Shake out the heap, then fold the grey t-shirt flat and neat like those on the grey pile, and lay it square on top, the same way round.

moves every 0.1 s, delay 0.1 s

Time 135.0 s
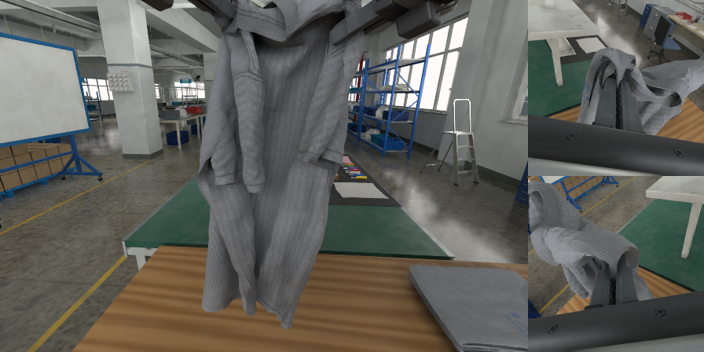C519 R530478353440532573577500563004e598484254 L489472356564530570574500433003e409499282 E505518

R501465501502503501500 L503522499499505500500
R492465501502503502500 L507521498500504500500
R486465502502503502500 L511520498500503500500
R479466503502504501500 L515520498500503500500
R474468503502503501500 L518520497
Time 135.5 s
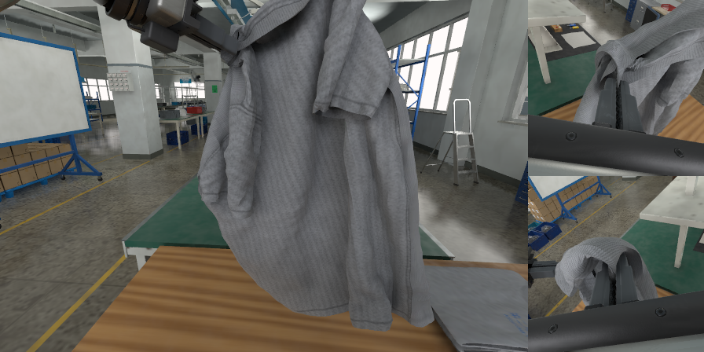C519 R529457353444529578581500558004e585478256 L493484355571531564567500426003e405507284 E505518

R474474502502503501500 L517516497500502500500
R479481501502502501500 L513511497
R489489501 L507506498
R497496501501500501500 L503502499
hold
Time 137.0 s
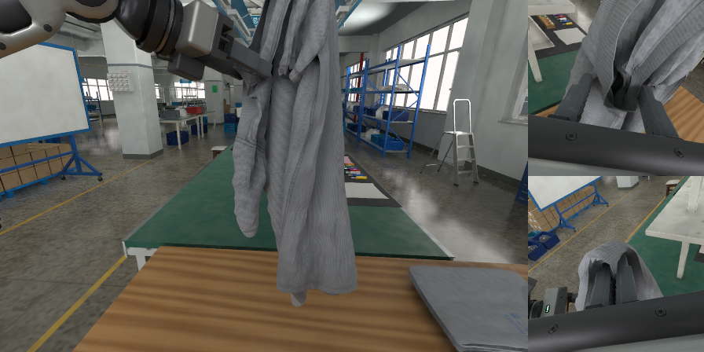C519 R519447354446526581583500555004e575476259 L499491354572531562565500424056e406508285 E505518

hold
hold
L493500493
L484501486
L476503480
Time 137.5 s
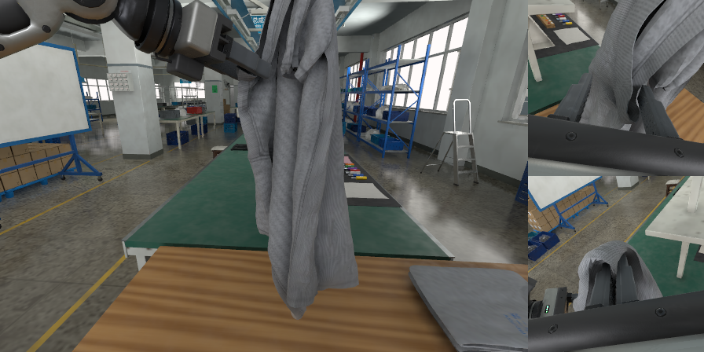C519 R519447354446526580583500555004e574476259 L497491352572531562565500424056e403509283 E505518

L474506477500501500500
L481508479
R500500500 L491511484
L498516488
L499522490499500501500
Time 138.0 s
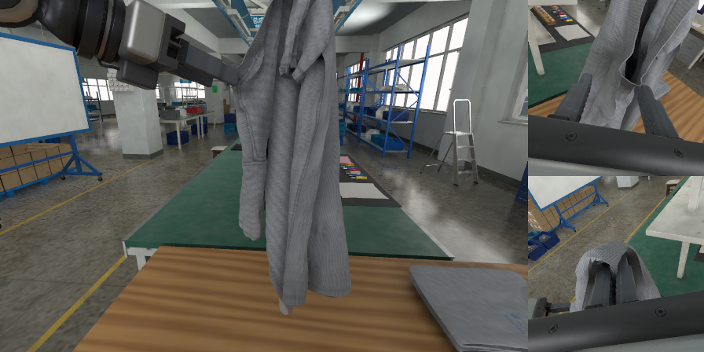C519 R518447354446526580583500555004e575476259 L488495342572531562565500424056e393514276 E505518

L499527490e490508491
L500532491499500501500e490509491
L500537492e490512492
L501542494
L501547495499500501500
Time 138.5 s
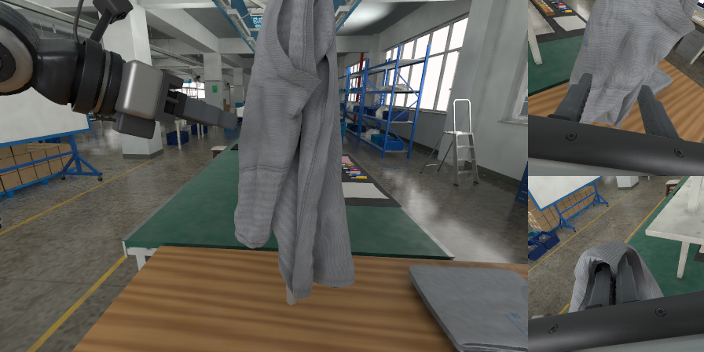C519 R518447354446526580583500555004e574476259 L488512337572533561565500424056e388520272 E505518

L502548496
L502542497
L502531499
L501517500
hold
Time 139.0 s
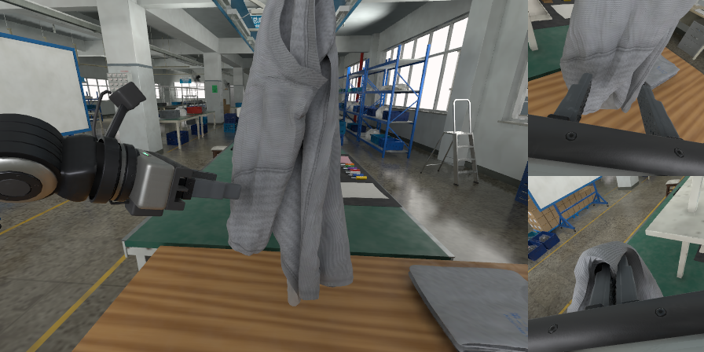C519 R518447354446526580583500555004e574476259 L489533336572534561565500424056e386527271 E505518

hold
hold
L500500500
hold
hold
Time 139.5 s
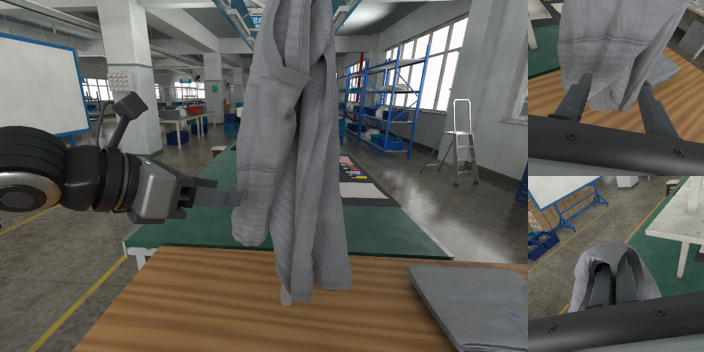C519 R518447354446526580583500555004e574476259 L489533336572534561565500424056e386527271 E505518

hold
hold
hold
hold
hold
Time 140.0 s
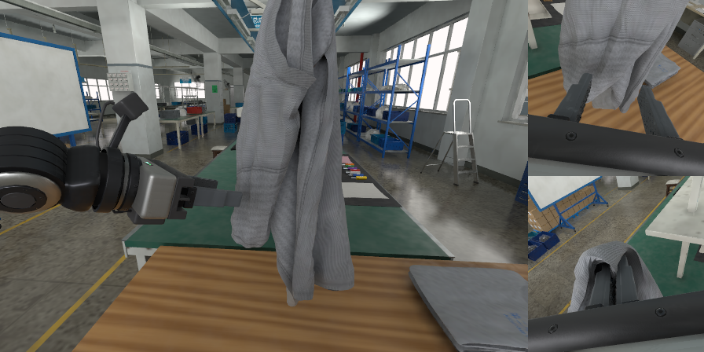C519 R518447354446526580583500555004e574476259 L489534336572534561565500424056e386527271 E505518

hold
hold
hold
hold
hold
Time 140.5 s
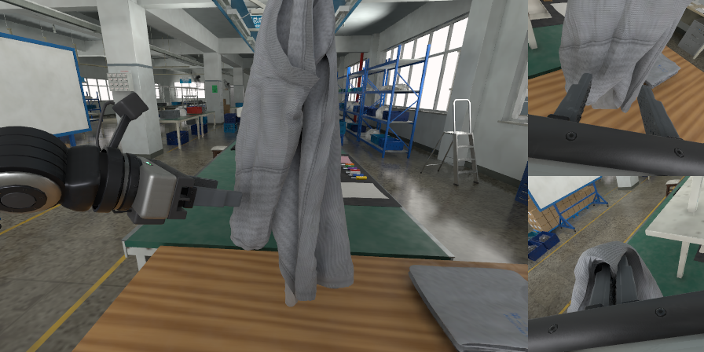C519 R518447354446526580583500555004e574476259 L489534336572534561565500424056e386527271 E505518

hold
hold
hold
hold
hold
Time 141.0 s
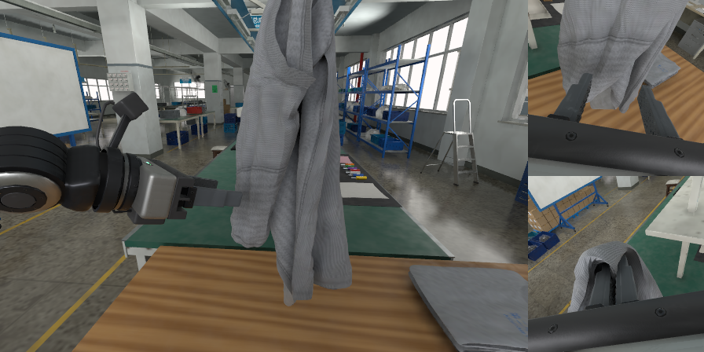C519 R518447354446526580583500555004e574476259 L489533336572534561565500424056e386527271 E505518

hold
hold
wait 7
R500499500500502500500 L501499500500498501500
R500499500500505500500 L503497500500495501500
R500499500500508500500 L506494499500491500500e508489508
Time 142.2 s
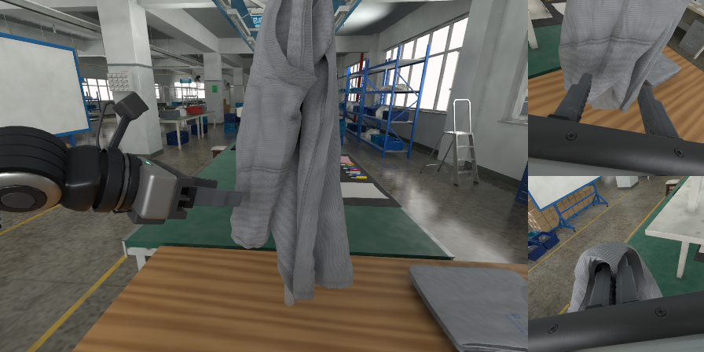C519 R519447354448526581584500554004e574476258 L489533336570534563567500425056e386526272 E505518

R501499500500510500500 L508492499500488500500
R501500501500511500500e493496494 L508492499500487500500
R501500501500511500500 L508492499500486500500
R501500501500511500500e492497497 L508492499500486500500
R501499500501511500500 L507492499500487500500
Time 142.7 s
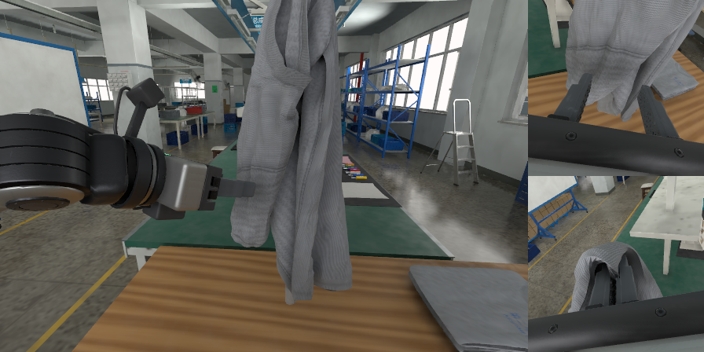C519 R519447355464526589593500538004e569473255 L493529335554534577582500442056e395519280 E505518

R501499500500510500500e491498499 L507492498500487500500
R500500500500510500500 L507491498500487500500
R501500500500511500500e490499501 L507492498500487500500
R501500500500511500500 L507492498500487500500
R501499500500511501500e488500503 L507492498500487500500
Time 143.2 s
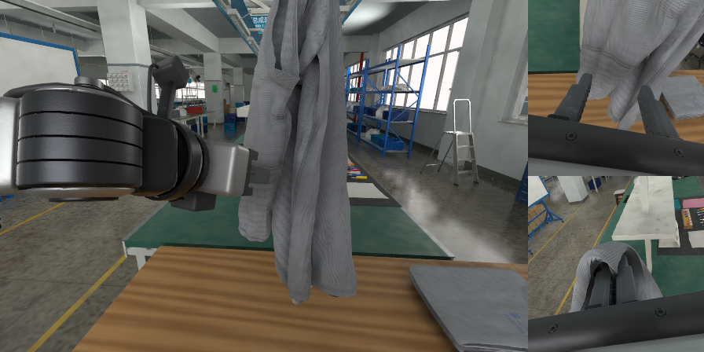C519 R519447355482526595598500519004e564472254 L497525334534534588593500464056e408510287 E505518

R501499500500511500500 L508492498500487500500
R501500500500511500500 L508493498500486500500
R501500499501510500500e487501503 L507493497500487500500
R501499499500508500500 L505494497500490501500
R501500500500506500500 L504495498500493501500
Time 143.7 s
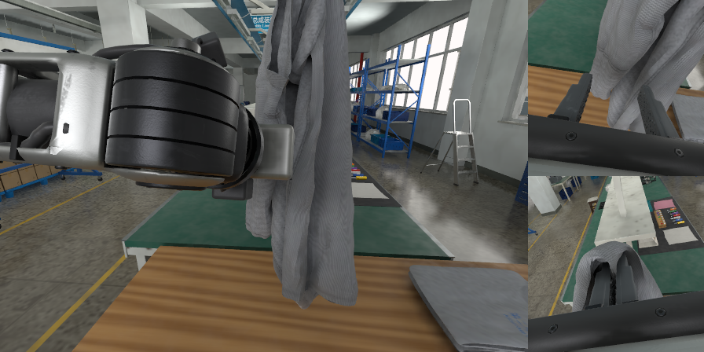C519 R520447355500526597600500500004e557473255 L501521333512534593599500487056e424501291 E505518

R500500500500504499500 L502497500500496500500
hold
hold
hold
hold
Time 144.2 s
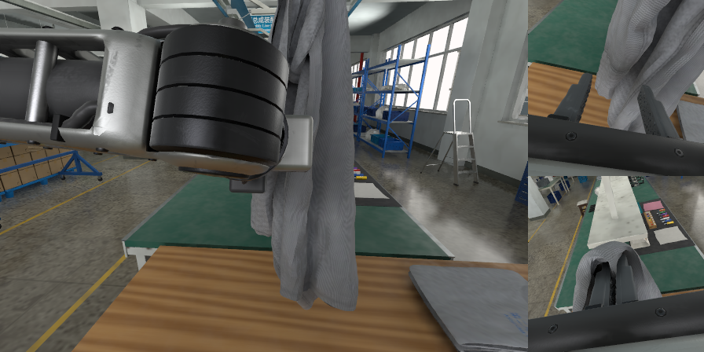C519 R520447355504526596600500496004e555473256 L502520333507534594600500492056e426500291 E505518

hold
hold
hold
hold
hold
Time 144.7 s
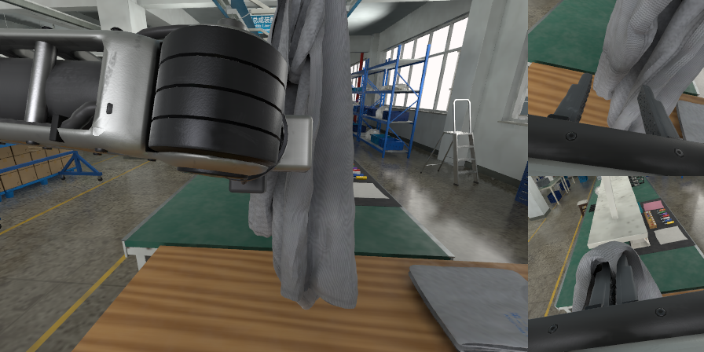C519 R520447355504526596600500496004e555473256 L502520333508534594600500492056e426500291 E505518

hold
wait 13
L501502505500500500496e500499500
L501503510e501500501
L502504516e502504503
L503506520e502507505
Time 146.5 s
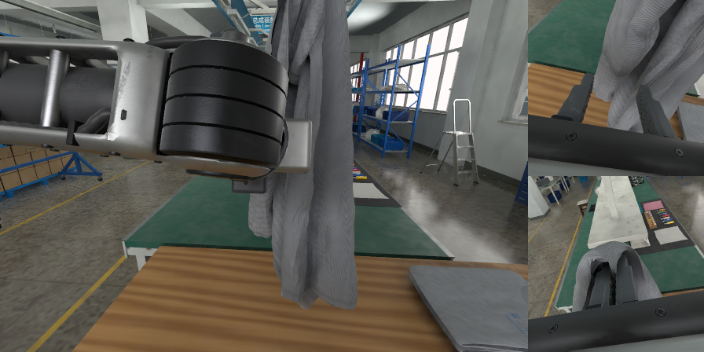C519 R520447355504526596600500496004e556473255 L502521337507534594600500492052e426501292 E505518

L503506518e503507505
L502504513500500499500e502504503
L501502506
hold
hold
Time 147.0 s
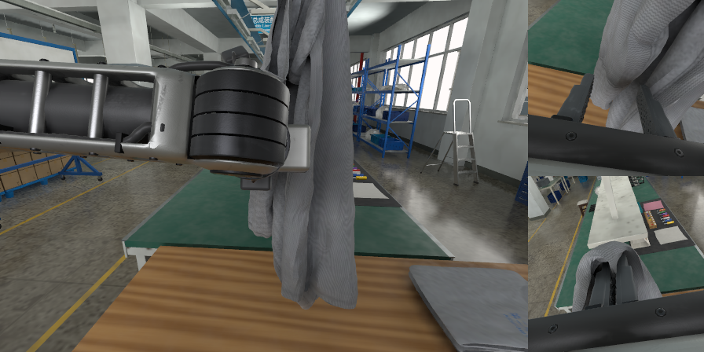C519 R520447355504526596600500496004e555473255 L503523343508534594600500492052e427502293 E505518

L500500500
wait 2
L501500501500498500497
L502500502500497500500
L503501503500496501500
L503502505501494501500
L502503507501494500500
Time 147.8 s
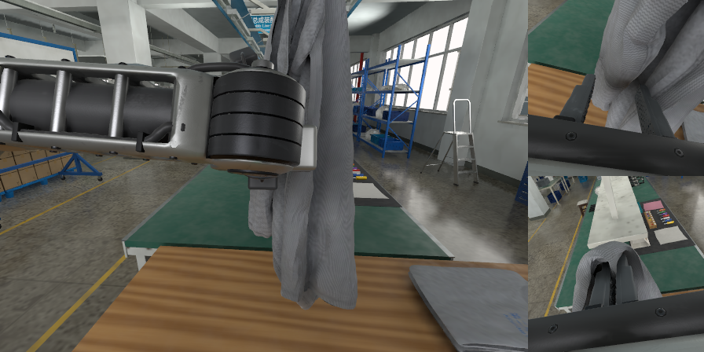C519 R520447355504526596600500496004e556473255 L504523344501534594600500499049e432502294 E505518

L501503508500494500500
L500504509500495500500
L500504511500496500500
L500504513
L499505515
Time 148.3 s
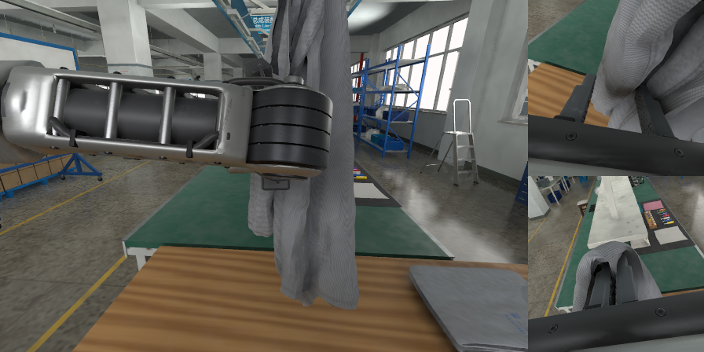C519 R520447355504526596600500496004e555473255 L505525350494534594600500507049e436503296 E505518

L499505513
L499503510
L499501505
hold
L500500500
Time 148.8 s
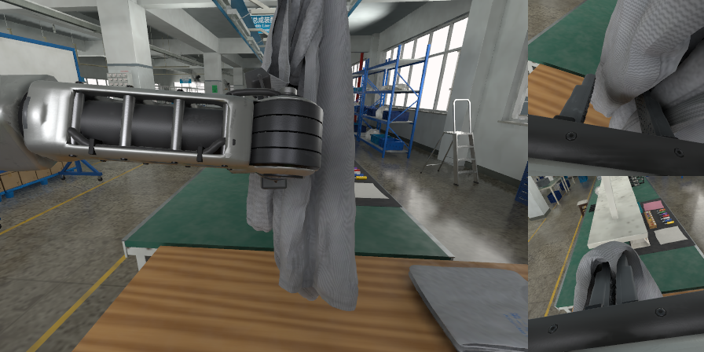C519 R520447355504526596600500496004e555473255 L504527354494534594600500506049e436505297 E505518

hold
hold
hold
hold
hold
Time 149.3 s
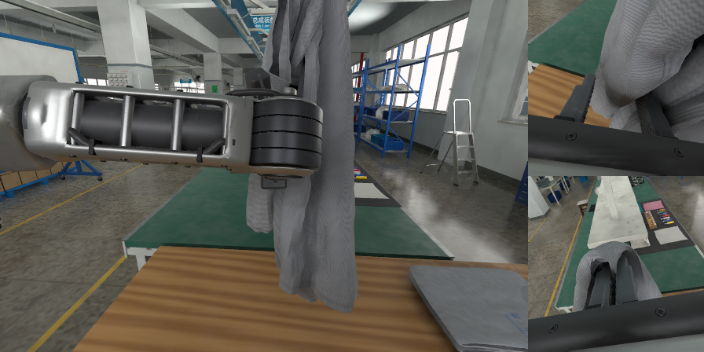C519 R520447355504526596600500496004e555473255 L504527354494534594600500506049e436505297 E505518

L500500500500500500460
L500500500500500500460
L500500500500500500472
hold
hold
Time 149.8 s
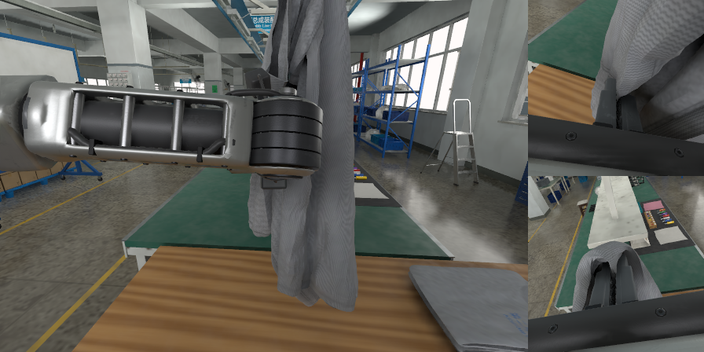C519 R520447355504526596600500496004e555473255 L504527354494534594600500506003e436505297 E505518

hold
hold
hold
hold
hold
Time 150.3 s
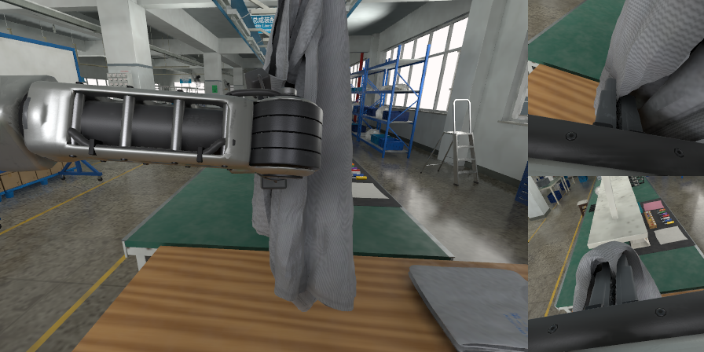C519 R520447355504526596600500496004e555473255 L504527354494534594600500506003e436505297 E505518

hold
hold
hold
hold
hold
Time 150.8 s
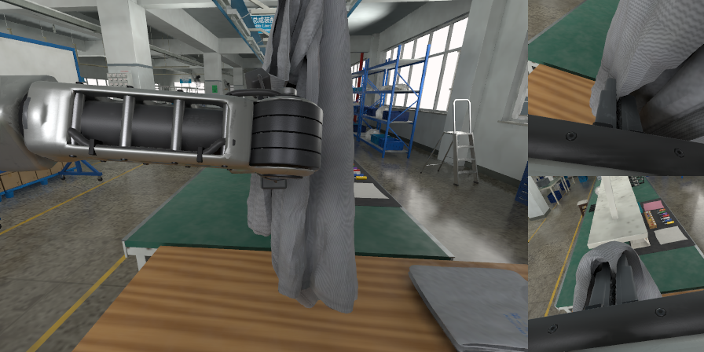C519 R520447355504526596600500496004e555473255 L504527354494534594600500506003e436505297 E505518

hold
hold
hold
hold
hold
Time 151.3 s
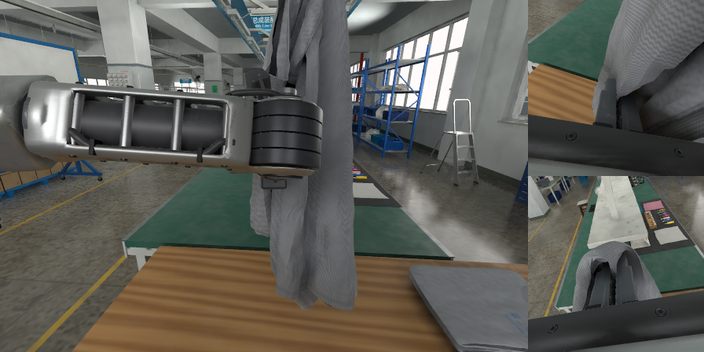C519 R520447355504526596600500496004e555473255 L504527354494534594600500506003e436505297 E505518

hold
hold
hold
hold
hold
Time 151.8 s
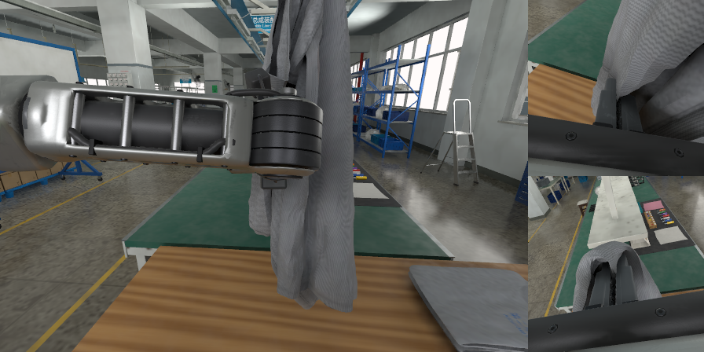C519 R520447355504526596600500496004e555473255 L504527354494534594600500506003e436505297 E505518

hold
hold
R505500500500499498500 L496497500500501502500
R511501499500497495500 L492493500500503505500
R517501499500496491500 L488489501500506509500e485492492
R520502499499495488500 L485486501500507511500e481491489
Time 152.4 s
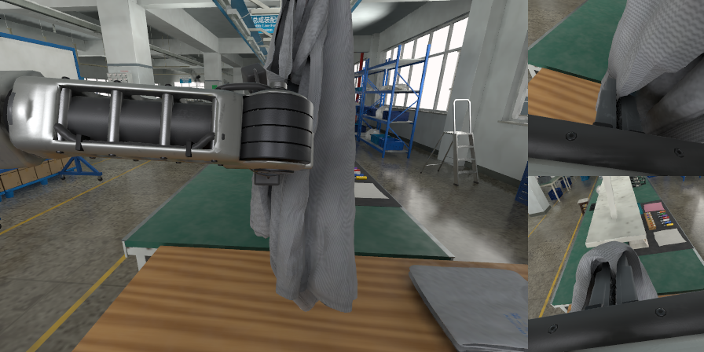C519 R524447354503526596600493499004e560472254 L501524355496534594600508502003e432504295 E505518

R521503499499494487500 L483485502500507512500e480492489
R521503500499494488500 L484485502500507513500
R520503500499494488500 L485485502500508513500
R519505500499494487500 L485485502500508512500
R518506500499494487500 L485484502500507512500
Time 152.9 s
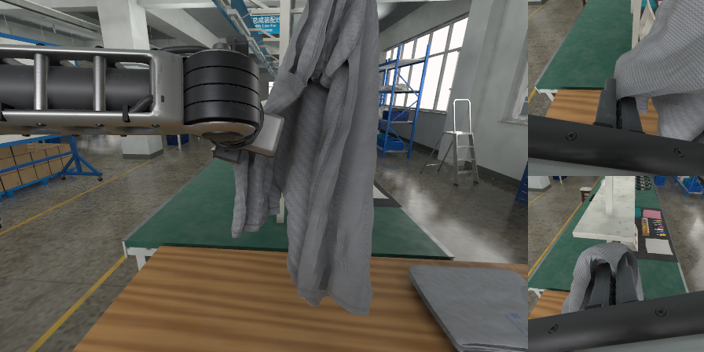C519 R534449354499528596596472510004e570473253 L493517356500533594595528490003e423501291 E505518

R517505501499494487500 L486484502500507512500
R516505501499494487500 L487483502500507512500
R514506501500494487500 L487483502500508512500
R513506501500494488500 L487483502501508513500
R512507501499494488500 L488482502501508512500e489495489
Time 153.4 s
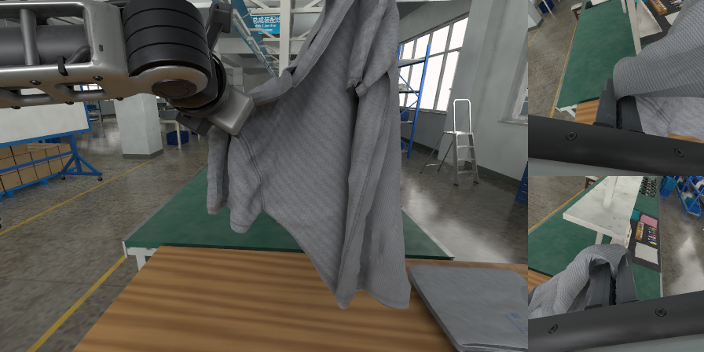C519 R543452355495530595583449521004e581475253 L485507357507534594583551476003e413499284 E505518

R510507501499494488500 L490483503501508512500
R510508501500494489500 L490482503501508512500
R510509502500494489500 L490482504501509511500
R510509503500493489500 L491481504501509511500
R509509503499493488500 L491482505502509511500
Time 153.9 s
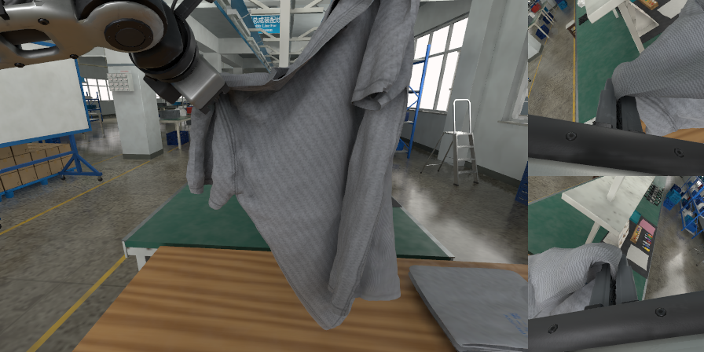C519 R549457356490532594568433530004e588478253 L480498359514534593566567465003e409498280 E505518

R509510502499494488500 L491481505502509512500
R508511502500494489500 L491481505501509512500
R508512503500493489500 L492480505501509511500
R508513503500493489500 L492480506502509511500
R507513503500494489500 L492481507502509512500
